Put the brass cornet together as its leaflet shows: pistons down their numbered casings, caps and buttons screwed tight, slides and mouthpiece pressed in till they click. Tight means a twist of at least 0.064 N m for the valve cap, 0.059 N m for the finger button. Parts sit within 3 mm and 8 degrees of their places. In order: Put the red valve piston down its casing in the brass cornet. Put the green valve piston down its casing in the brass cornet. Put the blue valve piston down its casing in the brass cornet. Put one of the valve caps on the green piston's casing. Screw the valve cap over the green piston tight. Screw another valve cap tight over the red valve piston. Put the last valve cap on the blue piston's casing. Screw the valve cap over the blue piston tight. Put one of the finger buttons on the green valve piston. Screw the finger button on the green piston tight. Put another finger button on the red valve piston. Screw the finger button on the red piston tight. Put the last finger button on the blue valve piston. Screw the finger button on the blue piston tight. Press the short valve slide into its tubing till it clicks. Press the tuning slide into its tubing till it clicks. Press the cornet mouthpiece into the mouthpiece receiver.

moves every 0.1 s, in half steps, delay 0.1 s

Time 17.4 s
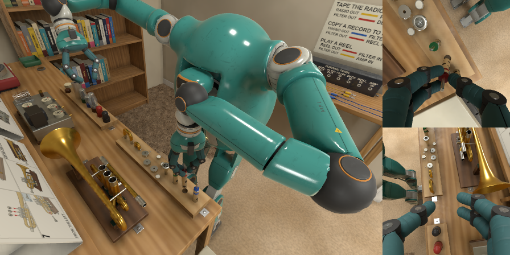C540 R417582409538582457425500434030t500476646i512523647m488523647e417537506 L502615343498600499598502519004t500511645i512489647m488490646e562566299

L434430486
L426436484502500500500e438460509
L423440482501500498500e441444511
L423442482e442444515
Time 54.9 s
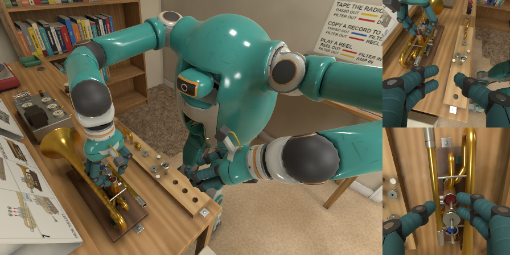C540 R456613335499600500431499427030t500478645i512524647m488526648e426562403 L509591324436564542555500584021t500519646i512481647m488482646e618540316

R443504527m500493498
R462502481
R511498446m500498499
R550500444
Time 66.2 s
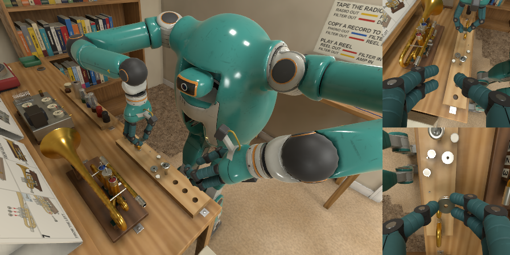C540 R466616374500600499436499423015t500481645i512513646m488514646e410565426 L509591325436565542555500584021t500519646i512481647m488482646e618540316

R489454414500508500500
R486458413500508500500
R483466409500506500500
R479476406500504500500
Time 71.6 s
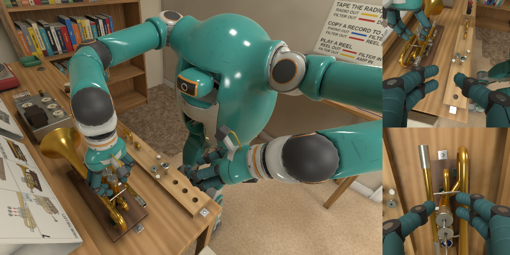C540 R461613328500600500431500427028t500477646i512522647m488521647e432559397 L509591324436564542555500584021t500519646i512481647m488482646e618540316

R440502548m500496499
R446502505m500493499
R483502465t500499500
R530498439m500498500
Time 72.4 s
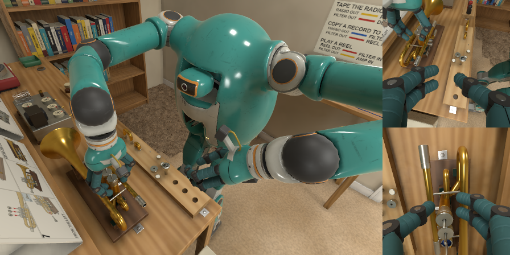C540 R461613328500600500431500427028t500476645i512522647m488521647e432559397 L509591324436565542555500584021t500519646i512481647m488482646e618540316

R440502550e448498548
R446502505m500493499
R483502465i500495499
R530498439
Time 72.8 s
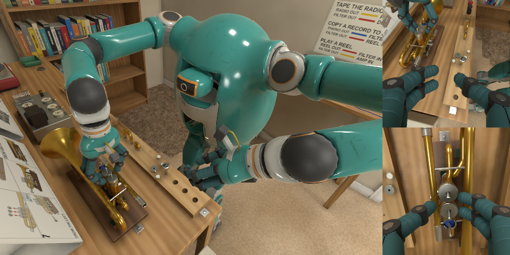C540 R452614336500600500431499428029t500477645i512523647m488523647e423559405 L509591325436565542555500584021t500519646i512481647m488482646e618540316

R555500455m500499500
R554500493t500507499m500501500
R519502536
R466500562t500501500
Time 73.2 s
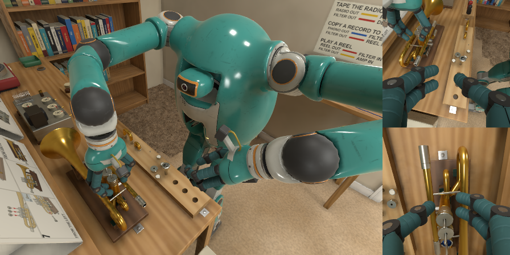C540 R461613328500600500431500427028t500476646i512521647m488521647e431559397 L509591324436565542555500584021t500519646i512481647m488482646e618540316

R440500550
R446502505i500499500m500494499
R481502466m500495499
R530500441m500498500e551488450
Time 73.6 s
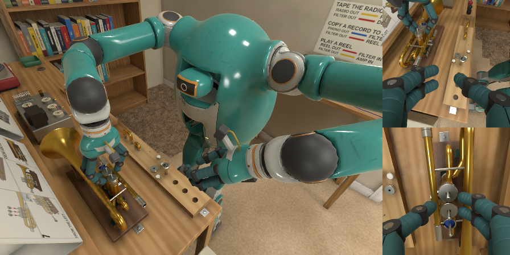C540 R452613335500600500431499428028t500477646i512523647m488523647e424560405 L509591325436565542555500584021t500519646i512481647m488482646e618540316

R555500455
R554502493t500507499
R519502536
R466498562t500501500
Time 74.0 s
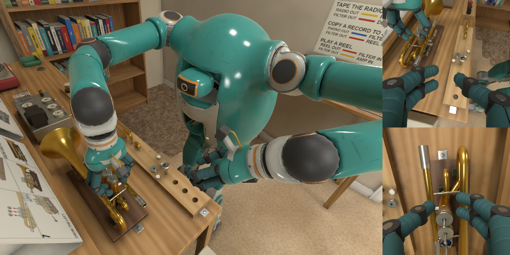C540 R462614329500600500431500427028t500477646i512522647m488522647e430559399 L509591324436564542555500584021t500519646i512481647m488482646e618540316

R440500550
R446502505m500494498
R481502466
R530500441
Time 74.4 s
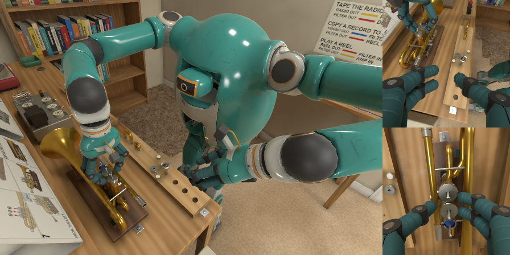C540 R452613335500600500431499428028t500478646i512523647m488523647e424560405 L509591325436565542555500584021t500519646i512481647m488482646e618540316

R555500455t500502499m500500501
R554502493t500507498m500501500e518494483
R519502536
R468498562t500501500
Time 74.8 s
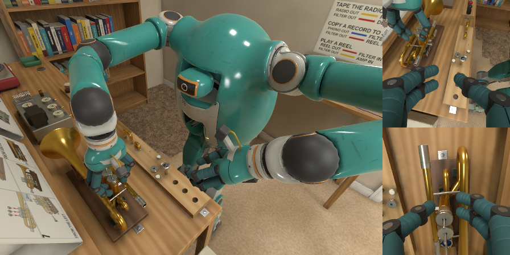C540 R461614328500600500431500427028t500477646i512522647m488522647e431559397 L509591324436564542555500584021t500519646i512481647m488482646e618540316

R440500550m500496499
R446502505
R482502463m500495499
R530498439m500498500
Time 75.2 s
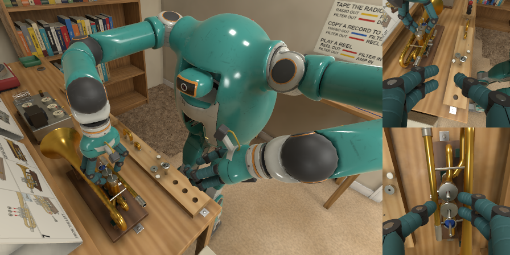C540 R452614336500600500431499428028t500478645i512523647m488523646e423559405 L509591325436565542555500584021t500519646i512481647m488482646e618540316

R553500456
R554502493
R519502536
R469500564
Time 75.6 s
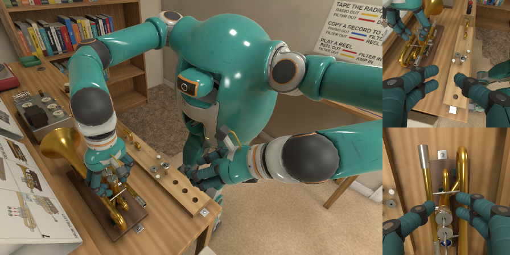C540 R461614329500600500431500427028t500477646i512522647m488522646e430560399 L509591324436564542555500584021t500519646i512481647m488482646e618540316

R454500549502494500500
R484502500502484500500m500494499e497492503
R505502478502476500500i500494498
R510500481502472500500i500495498m500496499
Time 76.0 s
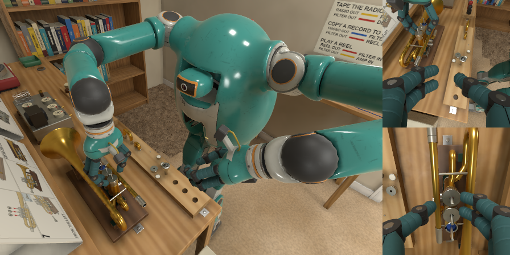C540 R455613335499600500435499424030t500477646i512525648m488524647e425559403 L509591325436565542555500584021t500519646i512481647m488482646e618540316

R502500493502478500500i500498499m500499500
hold
Ri500501501m500501500
hold
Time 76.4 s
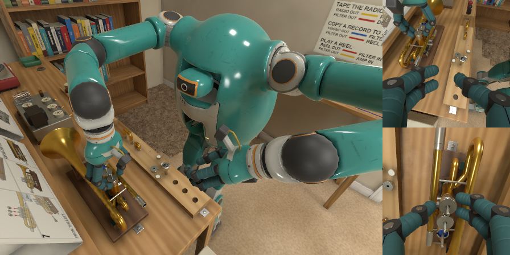C540 R457613332500600500447500415026t500477646i512521646m488521647e427559401 L509591325436565542555500584021t500519646i512481647m488482646e618540316

hold
Rt500505500i500495500m500495500
Ri500494500m500495500
Rt500505500
Rt500505500i500494500m500498500
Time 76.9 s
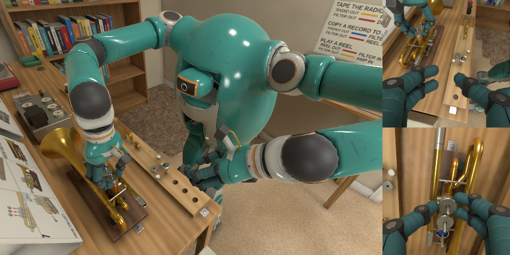C540 R457613332500600500447500415020t500481646i512518647m488518647e427559401 L509591325436565542555500584021t500519646i512481647m488482646e618540316

Rt500501500i500499500m500499500
Rt500505498i500496498m500496498
Rt500508496i500493497m500492497
Rt500511495i500491496m500490496
R500500500500508500500i500492497m500492497
R500500500498522500500
R500500500498534500500m500492498
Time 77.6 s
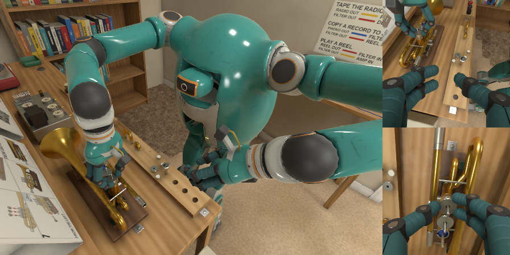C540 R457613332500600500445500416015t500484645i512516646m488517646e427559401 L509591325436565542555500584021t500519646i512481647m488482646e618540316

R500500500500540500500
R502500500500540500500
R500500500500538500500
R500500500500530500500
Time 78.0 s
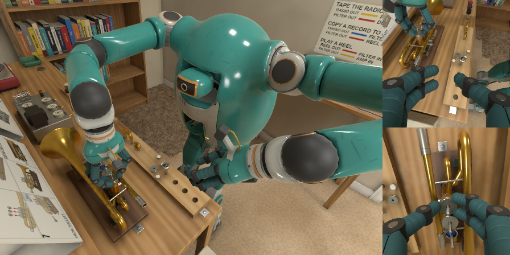C540 R457613332500600500425500434015t500484645i512515646m488517646e427559401 L509591325436565542555500584021t500519646i512481647m488482646e618540316

R500500500500516500500
hold
hold
Rt500507498i500496499m500492498
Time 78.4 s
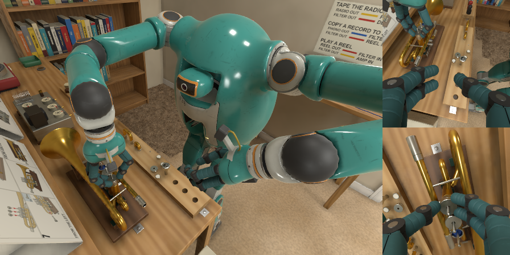C540 R457613332500600500417500445015t500484645i512514646m488518647e427560401 L509591325436565542555500584021t500519646i512481647m488482646e618540316

R499496502t500503499i500499499m500497499
R499484502t500499500i500501500m500501500
R499468502t500498500i500502500m500502500
R502452508500496500500t500496500i500503500m500503500
R507450513500492500500t500494500i500506500m500505500
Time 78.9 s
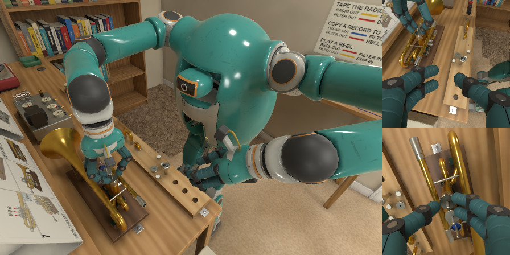C540 R457609332500600500417500445018t500482645i512516646m488519647e427558401 L509591325436565542555500584021t500519646i512481647m488482646e618540316

R515466525500480500500t500495500i500506500e488478511
R519488536500470500500
R524500546500464500500i500503501m500501500
R524502547502464500500
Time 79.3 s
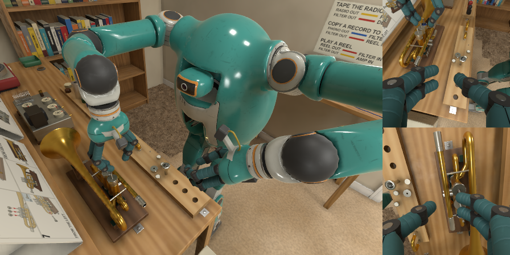C540 R460603339499600499427499432028t500477645i512522646m488523647e425554403 L509591325436565542555500584021t500519646i512481647m488482646e618540316

R524504546502464500500
R523508544502464500500t500499500
R525516541502464500500
R524524539500466498500
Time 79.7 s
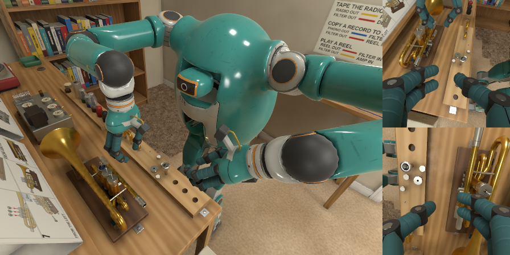C540 R465604349499600499448499414029t500476645i512523647m488523647e421556408 L509591325436565542555500584021t500519646i512481647m488482646e618540316

R532546544500478498500
R537568550
R538578546
R532574535
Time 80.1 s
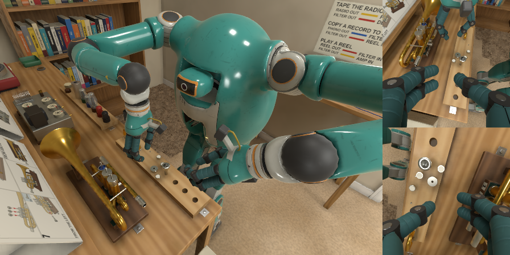C540 R472615359500600499460499408030t500476645i512523647m488523647e419563411 L509591325436565542555500584021t500519646i512481647m488482646e618540316

R525564527
R519548520e504522501
R511526510
hold
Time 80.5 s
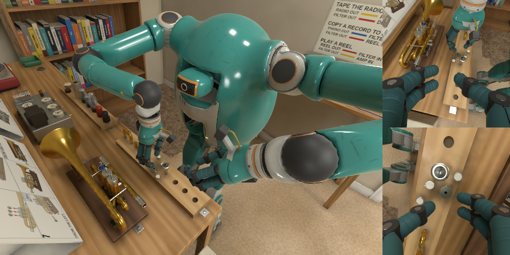C540 R477628364500600499460499409030t500476645i512523647m488523647e419571412 L509591325436565542555500584021t500519646i512481647m488482646e618540316

hold
hold
R500518502500500502500
R501538504
R500546502
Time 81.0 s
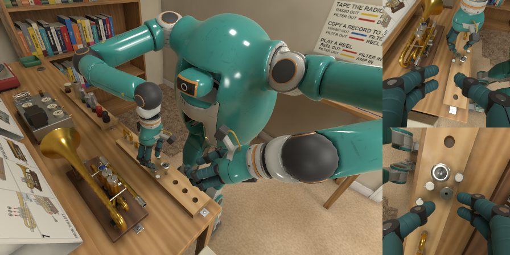C540 R477629364500600499460499409030t500476645i512523647m488523647e420571412 L509591325436565542555500584021t500519646i512481647m488482646e618540316

R498544500502498500500
R498534500
R500524500500500500500
R500512500
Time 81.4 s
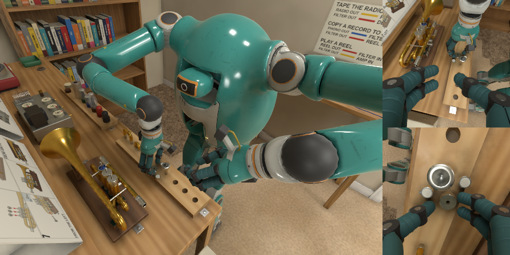C540 R477638365500600500460500408030t500476645i512523647m488523647e421577413 L509591325436565542555500584021t500519646i512481647m488482646e618540316

hold
hold
Rt500503501i500495500m500495500
Rt500504501
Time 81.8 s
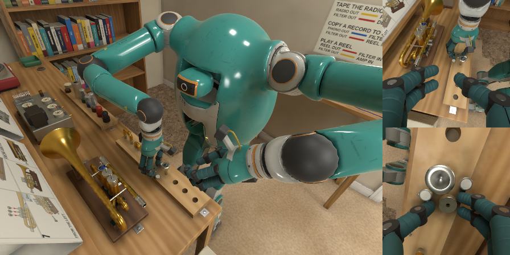C540 R477640364500600500460500408030t500476645i512523647m488523647e421577413 L509591325436565542555500584021t500519646i512481647m488482646e618540316

Rt500504500i500494500m500495500
R500502500t500506500i500494500m500495500
Rt500506500i500494500m500495500
Rt500506500i500494500m500495500
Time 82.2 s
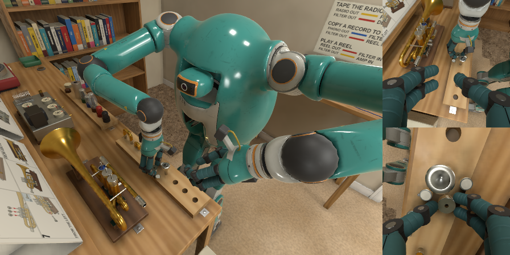C540 R477640364500600500460500408019t500481646i512517647m488517647e421577413 L509591325436565542555500584021t500519646i512481647m488482646e618540316

Rt500502499i500499499m500499499
Rt500505497i500496498m500497498
Rt500509496i500494497m500494497
Rt500511496i500492497m500492497
R500498500
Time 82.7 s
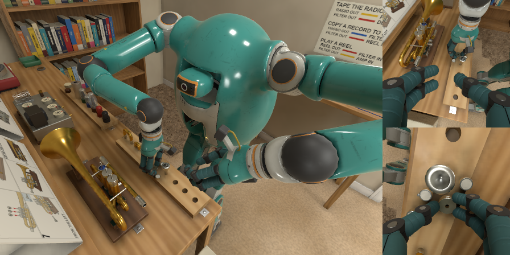C540 R477640364500600500460500408016t500483645i512516646m488516646e421577413 L509591325436565542555500584021t500519646i512481647m488482646e618540316

R502478500
R502452500
R497426497
R492412494500502500500
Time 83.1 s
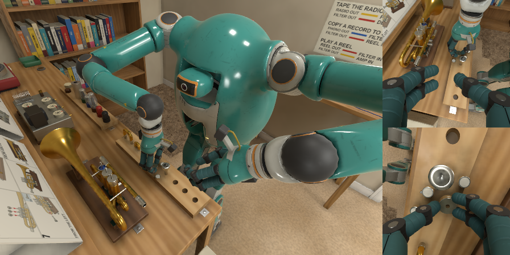C540 R478635364499600500460500408015t500483645i512516646m488516646e420575413 L509591325436565542555500584021t500519646i512481647m488482646e618540316

R480412485500512500500
R466418478500522498500
R451428469500530498500
R443438463500534500500
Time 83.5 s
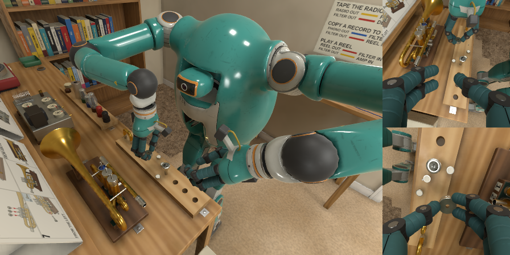C540 R473617361500600500453500412015t500483645i512516646m488516646e418565412 L509591325436565542555500584021t500519646i512481647m488482646e618540316

R438452460500534500500
R435464456500530500500
R432478451500518500500
R431490447e504480491
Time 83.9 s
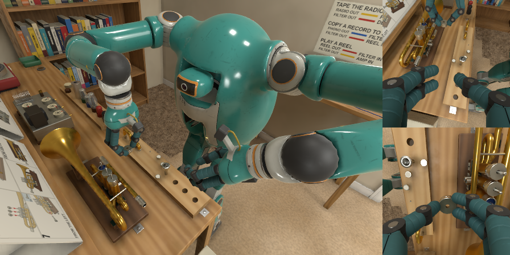C540 R460606353500600500433500426015t500483645i512516646m488516646e417558413 L509591325436565542555500584021t500519646i512481647m488482646e618540316

R441498455
R454502466
R475502482
R492500494500500502500
